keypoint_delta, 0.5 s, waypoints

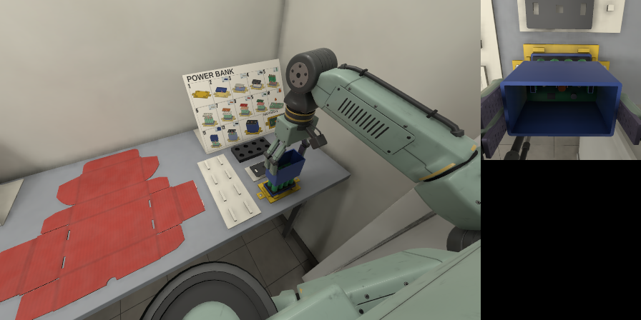R 133 360 344, 0 100 0, 88 0 47, 96. Base. Head -22 46. Camera 490, 0 72 70, 100 0 0

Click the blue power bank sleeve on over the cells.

R501539491507501513490498506 B500500500 E501500
